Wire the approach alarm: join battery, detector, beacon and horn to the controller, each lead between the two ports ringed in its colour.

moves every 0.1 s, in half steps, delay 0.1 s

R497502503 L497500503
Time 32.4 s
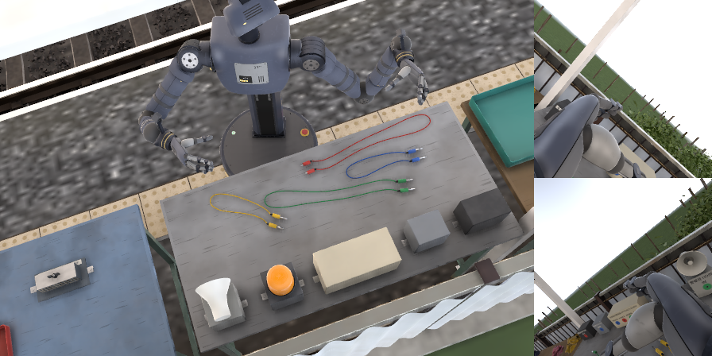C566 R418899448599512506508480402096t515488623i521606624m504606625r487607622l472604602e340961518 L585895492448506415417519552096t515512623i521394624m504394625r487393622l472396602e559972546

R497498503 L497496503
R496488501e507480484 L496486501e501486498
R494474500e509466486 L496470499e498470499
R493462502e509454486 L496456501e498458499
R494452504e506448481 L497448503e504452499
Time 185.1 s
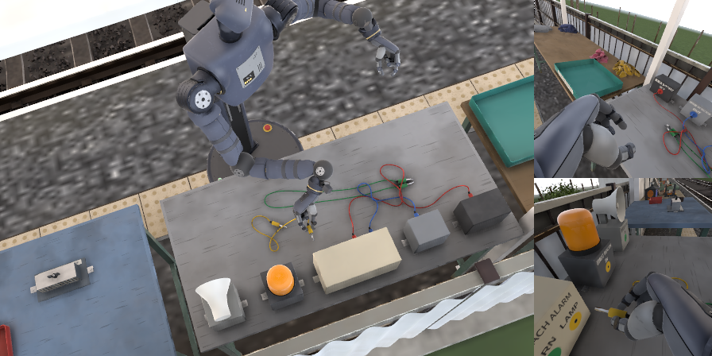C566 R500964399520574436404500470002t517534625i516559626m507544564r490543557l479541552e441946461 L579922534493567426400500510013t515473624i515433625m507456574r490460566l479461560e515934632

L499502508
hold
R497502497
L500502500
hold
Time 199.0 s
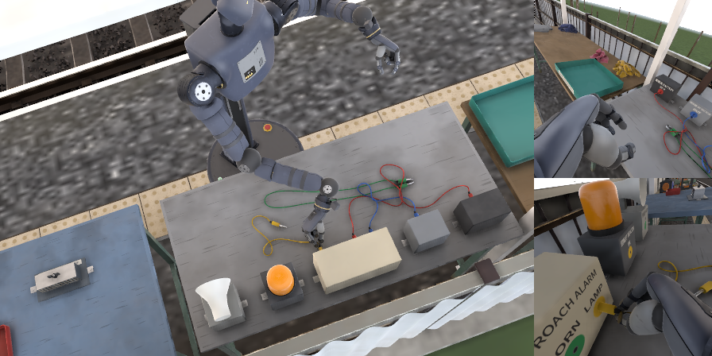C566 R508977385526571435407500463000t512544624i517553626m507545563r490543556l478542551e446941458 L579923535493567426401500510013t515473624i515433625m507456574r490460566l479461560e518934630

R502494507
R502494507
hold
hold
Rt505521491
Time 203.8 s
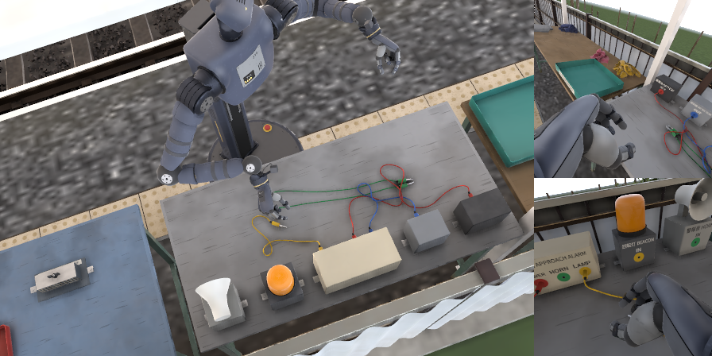C566 R478966415566573483475500403013t515527624i515567625m507544574r490540566l479539559e373939452 L579923535493567426400500510013t515473624i515433625m507456574r490460566l479461560e515934632

R497502503 B483501464
L494500506 B478501454
B481501460
B488500477
R508502502
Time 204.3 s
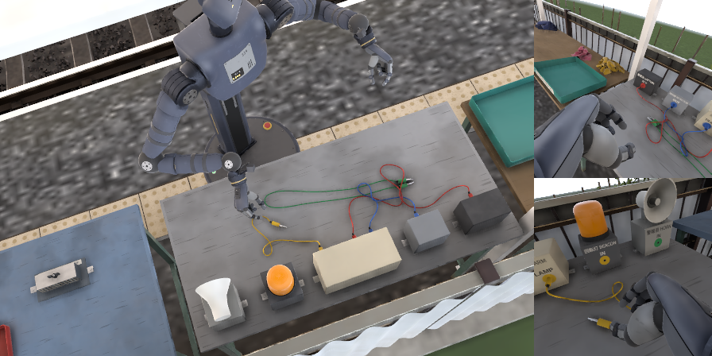C566 R455966416564573475464500407013t515527624i515567625m507544574r490540566l479539559e356939465 L569922524484567427402500522013t515473624i515433625m507456574r490460566l479461560e518934627

R513504500 L512508502
hold
hold
hold
hold
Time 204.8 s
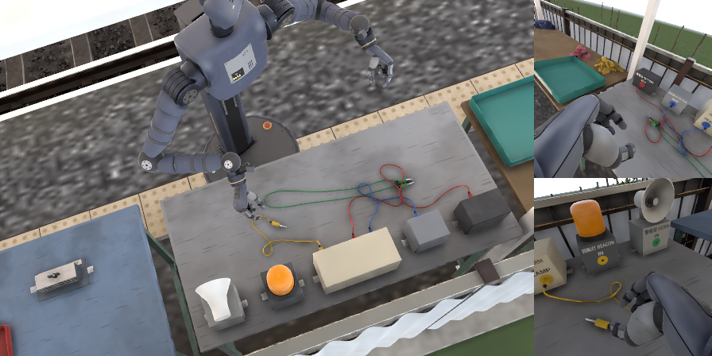C566 R454967416563573475463500407013t515527624i515567625m507544574r490540566l479539559e355939467 L570923522483567428403500523013t515473624i515433625m507456574r490460566l479461560e519934627

hold
hold
L501504504
R499500504 L498500506
hold
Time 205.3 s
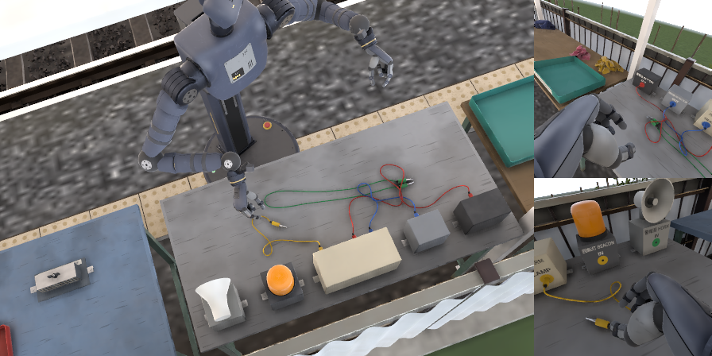C566 R454967416563573475463500407013t515527624i515567625m507544574r490540566l479539559e355939467 L570922523483567427403500523013t515473624i515433625m507456574r490460566l479461560e519934627

R501500504
hold
hold
hold
hold
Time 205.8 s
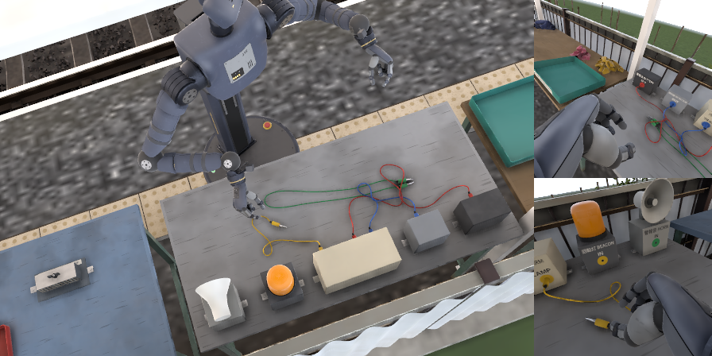C566 R454966416563573475463500407013t515527624i515567625m507544574r490540566l479539559e355939467 L570922523483567427403500523013t515473624i515433625m507456574r490460566l479461560e519934627

hold
L502504507
L503504509
hold
hold
hold
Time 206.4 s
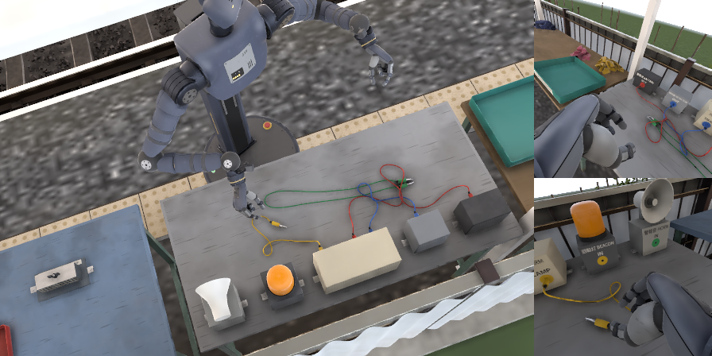C566 R454966416563573475463500407013t515527624i515567625m507544574r490540566l479539559e355939467 L570922523483567427403500523013t515473624i515433625m507456574r490460566l479461560e518934627

L501504504
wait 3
R518504495
R536512486500502500500
R548534482500504500500
R550552483499504502500
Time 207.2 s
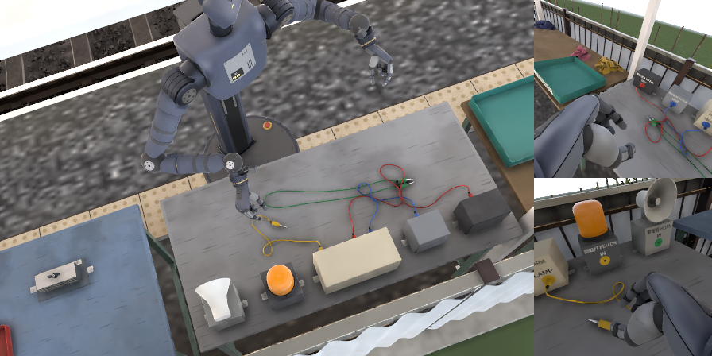C566 R458967414563573474462500408013t515527624i515567625m507544574r490540566l479539559e359941467 L570922523483567427403500523013t515473624i515433625m507456574r490460566l479461560e518934627

R537558489499504502500e539518498
R522554497
R511546499
R504538501
R501528503
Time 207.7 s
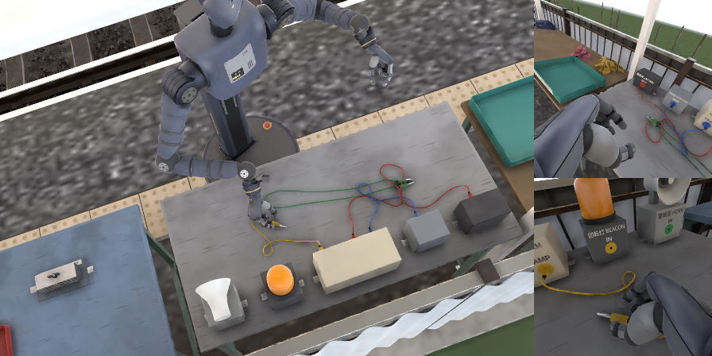C566 R466980411562573473459500409013t515527624i515567625m507544574r490540566l479539559e369947469 L570922523483567427403500523013t515473624i515433625m507456574r490460566l479461560e518934627

R501522503
R501512503
hold
Rt498500500
Ri499500500
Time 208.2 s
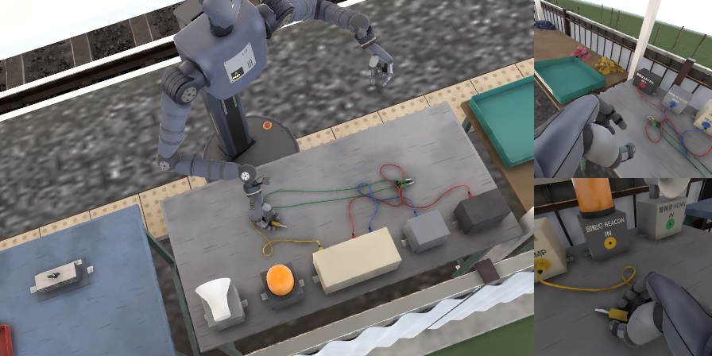C566 R466984411562573472459500409013t517527624i516566625m507544574r490540566l479539559e369948470 L570922524483567427403500523013t515473624i515433625m507456574r490460566l479461560e518934627

Rt498504500i499496500
R498506506t499505500i500496500
R496504505i500495500
R496504505t499505500i500494500
Rt498505500i500494500
Rt499505500i501494500
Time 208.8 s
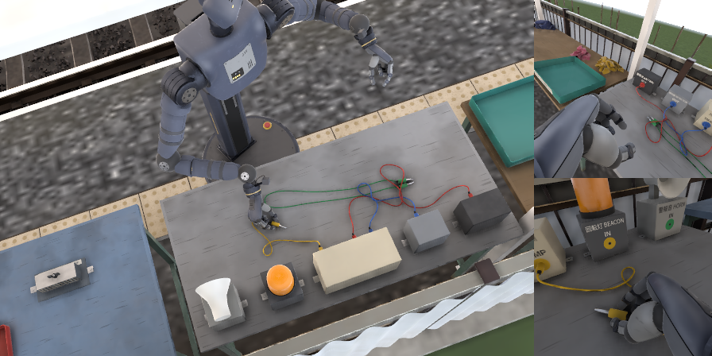C566 R466984411562573472459500409005t516532625i516561626m507544574r490540566l479539559e369948470 L570922523483567427403500523013t515473624i515433625m507456574r490460566l479461560e518934627

R500504506t499501499
Rt499507497i501492497m500500499
Rt500512496i502486495m500500497r500500497l500500498
Rt500517494i502484493
R499500504m500500497r500500497l501500497
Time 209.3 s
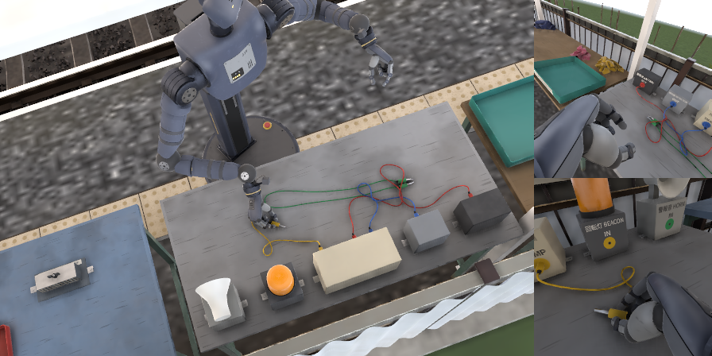C566 R466984411562573472459500409002t516534624i516558626m507544572r490540564l479539558e369948470 L570922523483567427403500523013t515473624i515433625m507456574r490460566l479461560e518934627

R499482502m500500497r500500497
R499464502t500514496i502487496m500500497r500500497l501501497e493484477
R499470502t501509498i501492498m500500497r500500497
Rt501507498i501493498m500500497r500500497l500500498
R501498503m500500497l500500498
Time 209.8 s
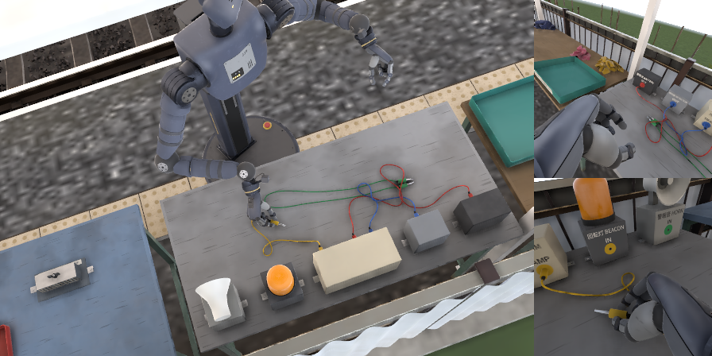C566 R465980411562573473459500409002t515534624i516559626m507544569r490540560l479540555e368947468 L570922523483567427403500523013t515473624i515433625m507456574r490460566l479461560e518934627

Rm500500497r500501498
Rt501508498l500501499
hold
R499486497500506500500r499501499l500501499
R495456488500520500500
R495446482499530502500
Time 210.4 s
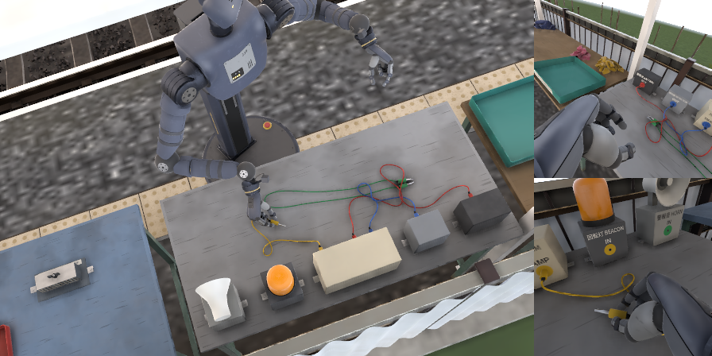C566 R465978410562573472458500409003t516534625i516559626m507544565r490541558l479541552e369947468 L570922523483567427403500523013t515473624i515433625m507456574r490460566l479461560e518934627

R495458477499534502500t501509497i501492497r500501500
R496474473499536502500t502511497i502490497m500501499r500501499e549506486
R495484471500536500500t501508498i501493498e551504485
R495492469500536500500e552504488
R495498469501536503500
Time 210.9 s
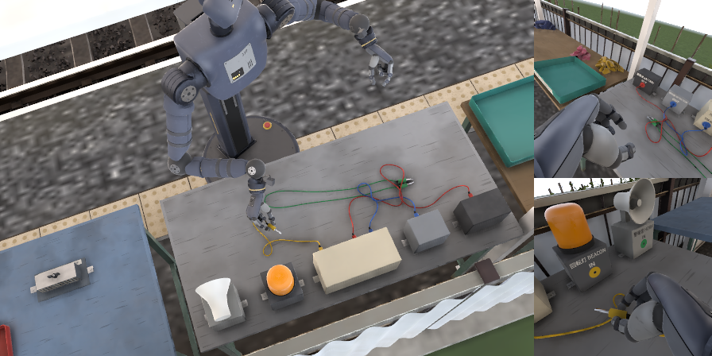C566 R463968402550574454432500426003t516534624i516559626m507545564r490542557l478541552e381950467 L570922523483567427403500523013t515473624i515433625m507456574r490460566l479461560e518934627

R497504465501536503500
R498508461499536502500
R499514458500536500500
R501518452500536500500
R503522451500532500500
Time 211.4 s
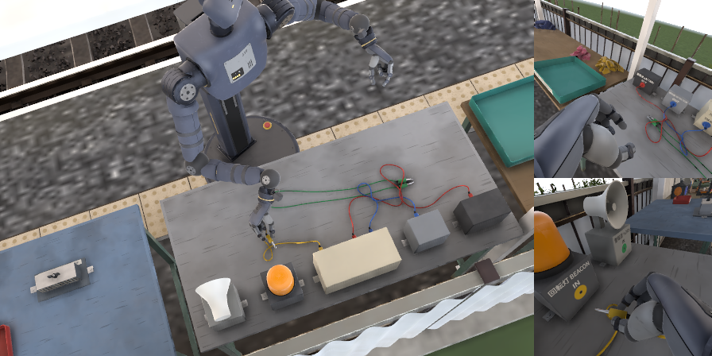C566 R461969391531575441412500453003t516534625i516559626m507545564r490543557l478541552e398951465 L570922523483567427403500523013t515473624i515433625m507456574r490460566l479461560e518934627

R506524456500522500500t501508497i501491497
R508522463500512500500t501510497i501490497
R507518471t501512496i502488496m500500499
R503510484t501513496i502487495l500501499
R501504496t501512496i502489496e499488483
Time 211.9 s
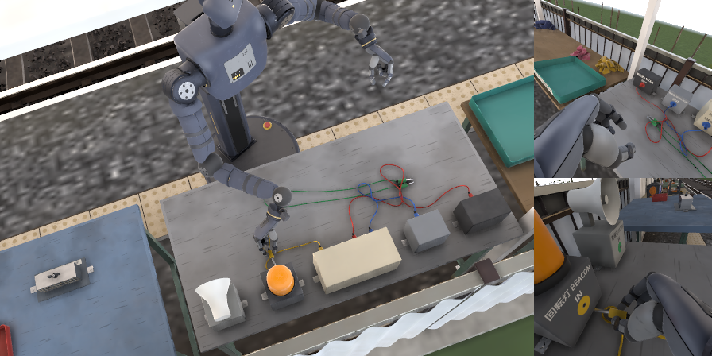C566 R463975379520575437405500469003t516534624i516559626m507545564r490543557l478541552e410947462 L570922523483567427403500523013t515473624i515433625m507456574r490460566l479461560e518934627

Rt501508498i501493498
hold
Rm500499501l500499501
Rt501507498r500500501
hold
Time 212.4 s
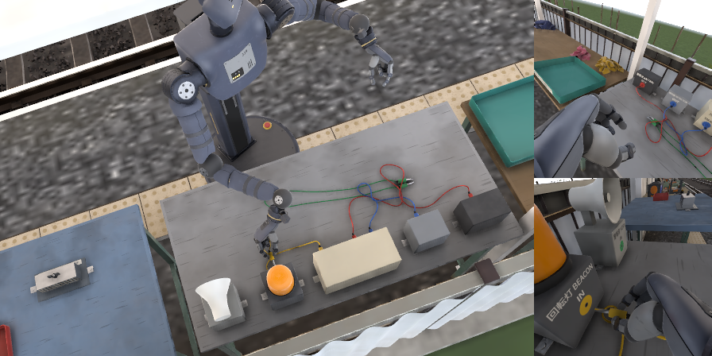C566 R463976378521575437405500469003t516534624i516559626m507545563r490543556l478542551e410946461 L570922523483567427403500523013t515473624i515433625m507456574r490460566l479461560e518934627

R499498502
hold
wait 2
R500498500
R502496494500502500500
R504496489
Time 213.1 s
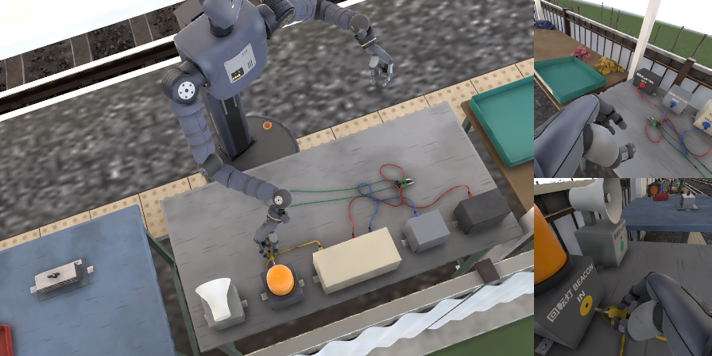C566 R463976377521575437405500469002t516534624i516559626m507544564r490543557l478541552e410946461 L570922523483567427403500523013t515473624i515433625m507456574r490460566l479461560e518934627

R506496487502502501500
R506498489
R503500490
R502498492
R501498496
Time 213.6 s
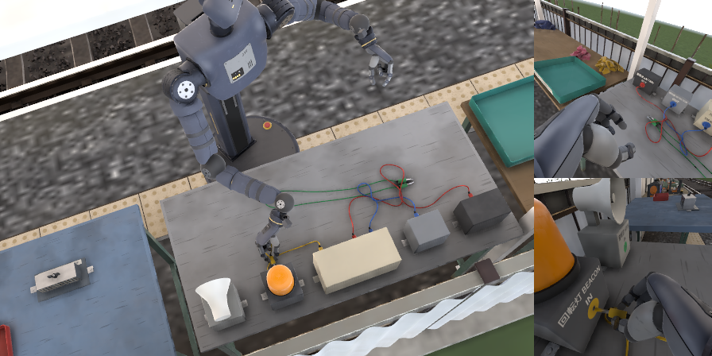C566 R464975373520575437404500470002t516534624i516559626m507544564r490543557l478541552e413944459 L570922523483567427403500523013t515473624i515433625m507456574r490460566l479461560e518934627

hold
R499500502
hold
hold
R502500501t501508498i502491497l501500500
R503500499
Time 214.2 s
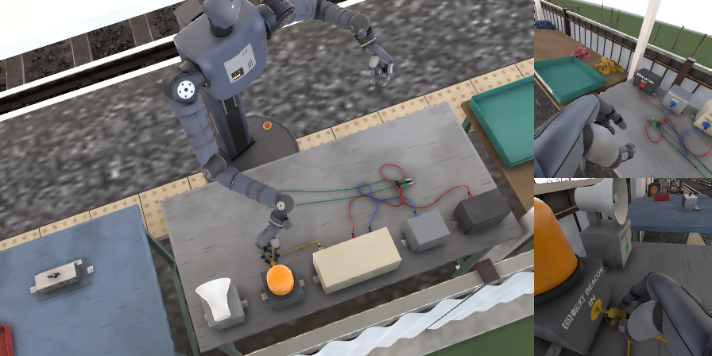C566 R464975372520575437404500470002t516534624i516559626m507544564r490543557l478541552e414943458 L570922523483567427403500523013t515473624i515433625m507456574r490460566l479461560e518934627

R504500493i501491497m499501499r500500499
R506500489t501509497l500501499
R506498487
R504498489t501510497i501491497r500501499
R502500492t502512496i502489496
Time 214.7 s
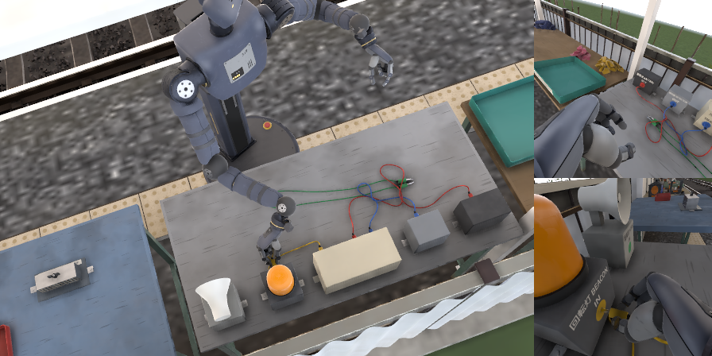C566 R465975370520575437404500471003t516534624i516559625m506545563r490542557l478542551e416942457 L570922523483567427403500523013t515473624i515433625m507456574r490460566l479461560e518934627

Rt502514496i502487496
Rt503516495i503485495
Rt503517494i503483494
Rt502513496i502486495
R499500502t500504499i500495499
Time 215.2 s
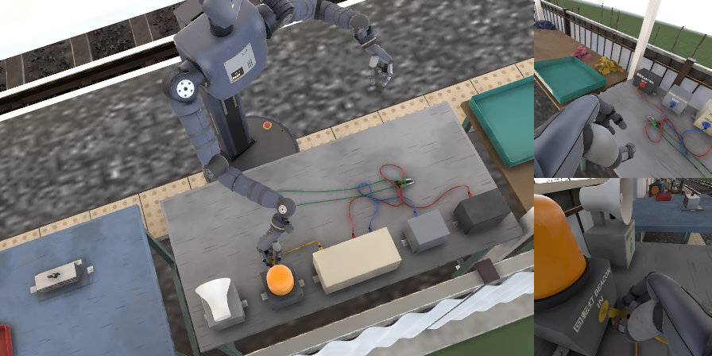C566 R466975369519576437404500471002t516535624i516559626m506545563r490543556l478542551e417941456 L570922523483567427403500523013t515473624i515433625m507456574r490460566l479461560e518934627

R501500504t500499500i500501500
R500500506t500498500i500502500
R499500508t500497500i500503500
R496502513t500496500i499504500
R494502519i499505500m500498503r500498503l501498502
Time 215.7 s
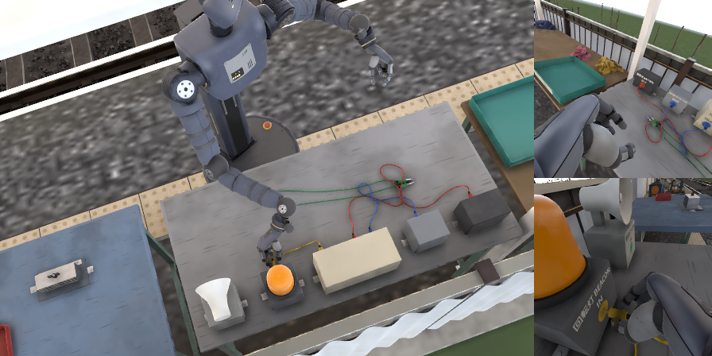C566 R466975369520575437404500470006t516532624i516561626m506545563r490543556l478542551e416942457 L570922523483567427403500523013t515473624i515433625m507456574r490460566l479461560e518934627

R493502523t500497500m500499503r500499503l500499503
R493504523i500501500m500499507r500498506l501498506
R495502522m500500504r500499503l500499503
R496502518
R498502512m500500502r500500502l500500502
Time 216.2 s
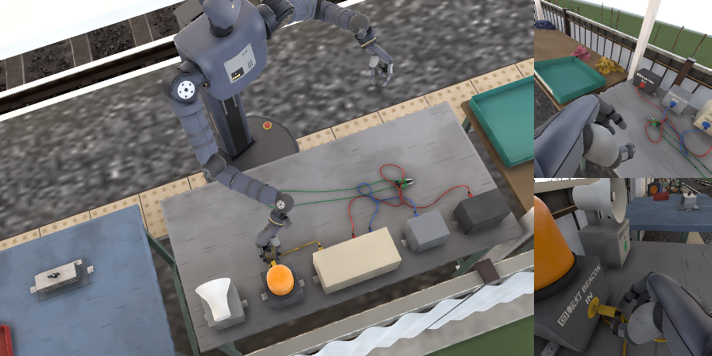C566 R464976374520575437404500470011t515528624i515566626m506543569r490541561l478540556e413944459 L570922523483567427403500523013t515473624i515433625m507456574r490460566l479461560e518934627

Rm500500502
Rm500500502
Rm500500502r500500502l500500502
R499498502t499504500i500494500m500500503r500499503l501499502
Rt500505500i501493500m500500503
R500498500i501492499
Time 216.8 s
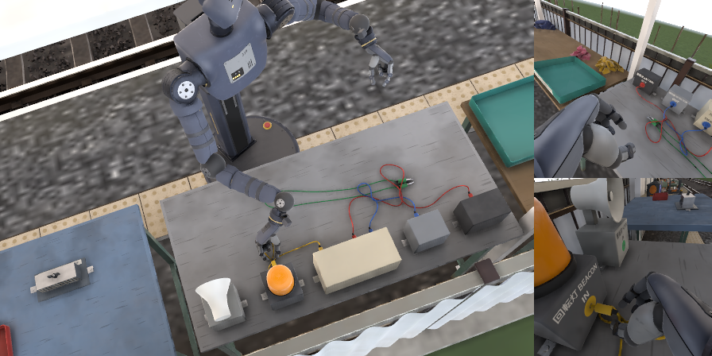C566 R464976375520575437404500470010t515529624i515564626m506543572r490541565l478539559e413945460 L570922523483567427403500523013t515473624i515433625m507456574r490460566l479461560e518934627

R500498500t500505500i501492499
Rt500504500
Rt499504500i500495500
Rt500505500i500501500
R501500503t500506500
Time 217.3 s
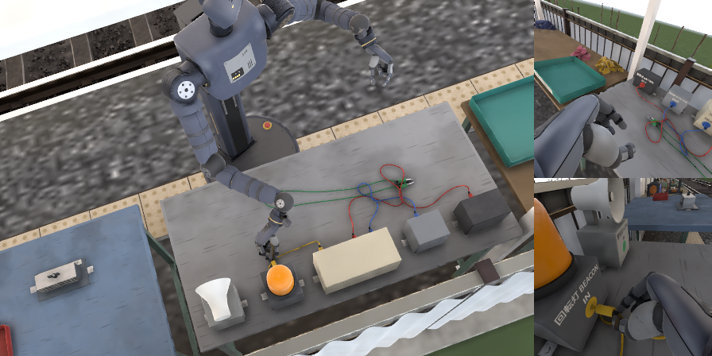C566 R464976375520575437404500471000t515535625i516555626m506543574r490540566l479539560e413945460 L570922523483567427403500523013t515473624i515433625m507456574r490460566l479461560e518934627

R502500501t500507499
Rt500508499
R501498498t500508499
R502500492
R504500489t502509497i502490497m500500499r500500499l500500499
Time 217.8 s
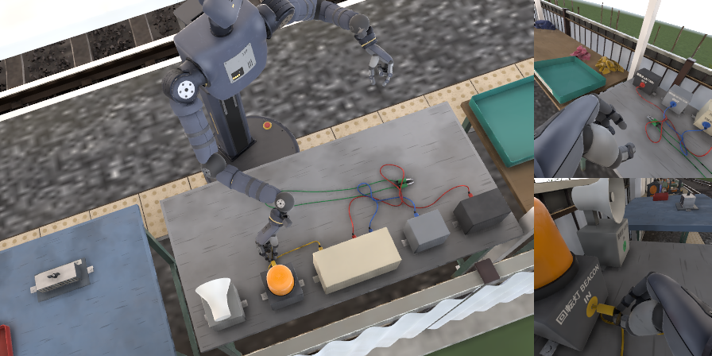C566 R464976375520575437404500470000t514539625i516558626m506543574r490540566l479539560e414945459 L570922523483567427403500523013t515473624i515433625m507456574r490460566l479461560e518934627

R504502489t503517494i503482494m500500497r500500497l500500498
R503502490t504522490i504476490l501500497
R503502490m500500497r500500497
R504502489i504478491m500500497r500500497l501501497
R504502487m500500497r500500497
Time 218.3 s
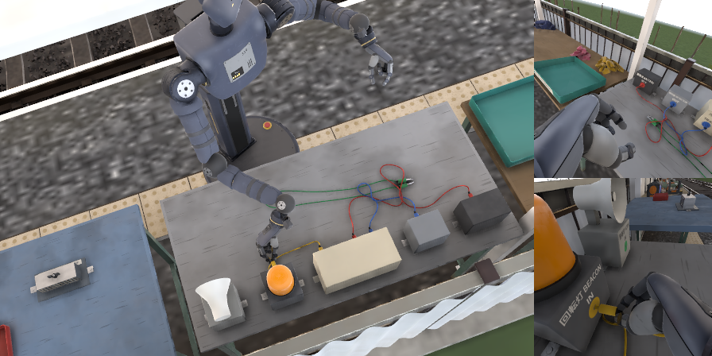C566 R464976373519576438404500471000t513541625i517557626m506543571r490540563l479539557e415944459 L570922524483567427403500523013t515473624i515433625m507456574r490460566l479461560e518934627

R505502485m500500497r500500497l500500498
R505502485m500500497r500500497l500500498
R506502483
R504504482498498499500m500500497r500501498l500501498
R504504482
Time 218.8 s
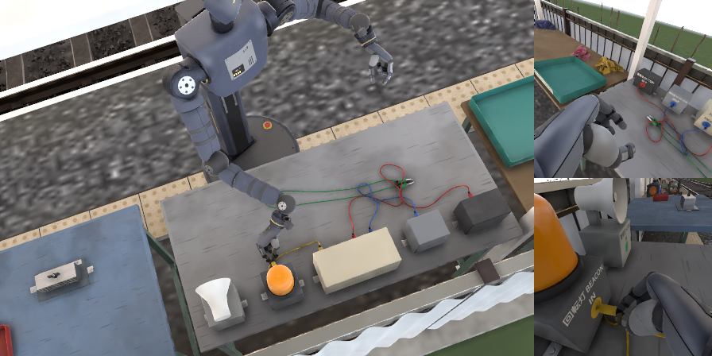C566 R465976372519576437404500471000t513542624i516557626m506544567r491540559l479539554e416942458 L570922525483566427403500523013t515473624i515433625m507456574r490460566l479461560e520934626

Rm500500497r499501498l500501498
R506502483
R506502483
R506504481m500501499r500502499l500501499
R505506478
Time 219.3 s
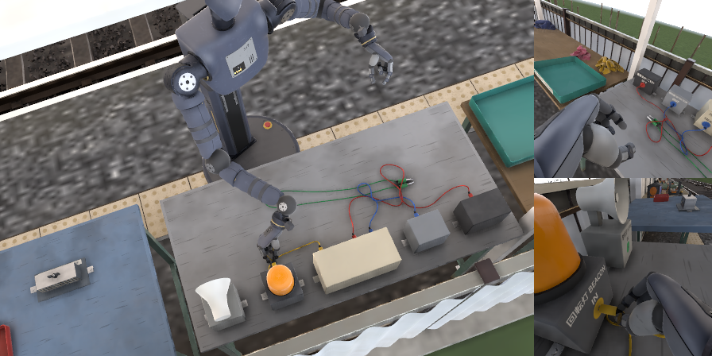C566 R465976372519575437404500471000t513542624i516557626m506544564r490541557l478541551e417941457 L570922525483566427403500523013t515473624i515433625m507456574r490460566l479461560e521934625

R507504479
R506504481
R506504481
R506502481
hold
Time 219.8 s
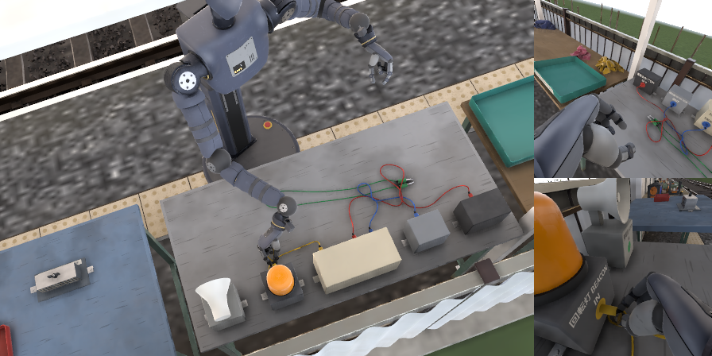C566 R466976370519575437404500471000t513541624i516557626m507545563r490543556l478542551e418940456 L570922525483566427403500523013t515473624i515433625m507456574r490460566l479461560e521934625

hold
hold
R504502487
R503502490
R502502492
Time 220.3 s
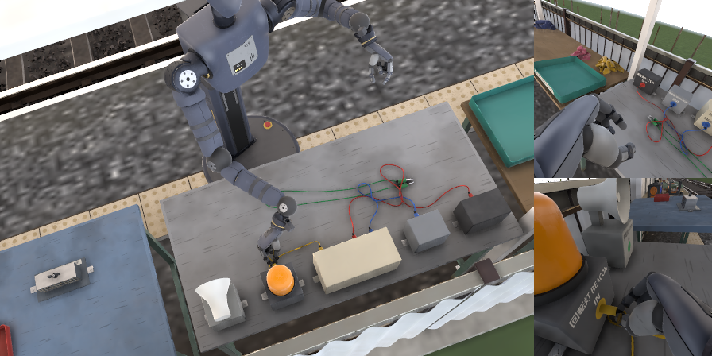C566 R466976371519575437404500471000t513541624i516557626m507545563r490543556l478542551e418940456 L570922525483566427403500523013t515473624i515433625m507456574r490460566l479461560e522934625

R502500494
R503498497
R502498501
R503496503
R503496505
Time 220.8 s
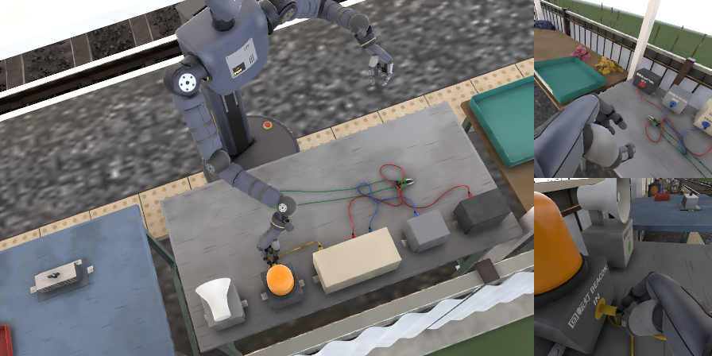C566 R465976371519576437404500471000t513541624i516557626m507545563r490543556l478542551e417941457 L570922523483567428403500523013t515473624i515433625m507456574r490460566l479461560e521934625

hold
R503494509
R503496509
L503502511
R501496511
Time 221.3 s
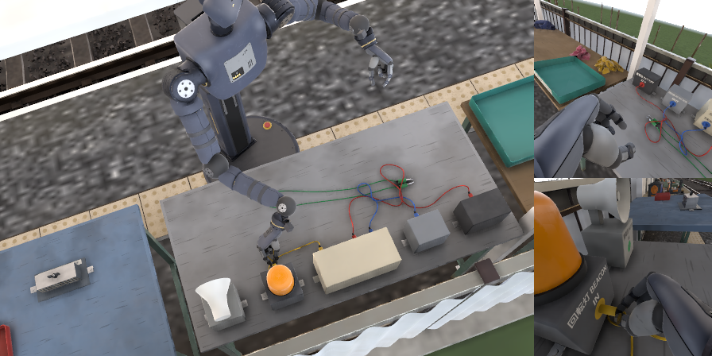C566 R465976371519576437404500471000t513541624i516556626m507545563r490543556l478542551e416943458 L570922522483567428403500523013t515473624i515433625m507456574r490460566l479461560e519934627

hold
R501498509
hold
Rt503521491i504479491
Rt503513495i503486494m500500502r500499502l500499501
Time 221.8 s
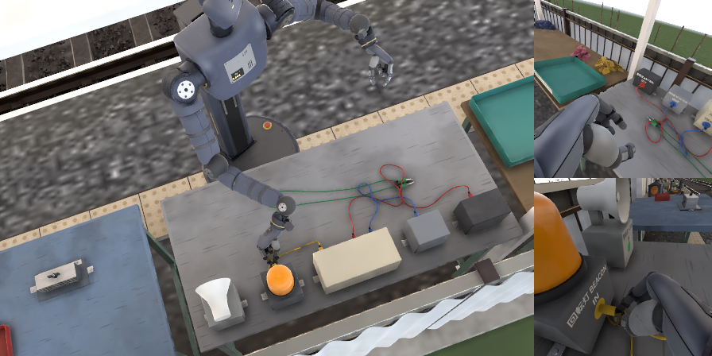C566 R465976371519575437404500471000t514541624i516556626m507545563r490543556l478542551e416943458 L570922523483567428403500523013t515473624i515433625m507456574r490460566l479461560e518934627

Rt501498499i500499498m500500504r500499503l501498505
Rt501488500i499509500m500497508r500498508l501497506
Rt500486500i498510500m500499509r500499505l501499507
Rt500487500i499510500
Rt500495500i500504500r500500502
Rr500500502
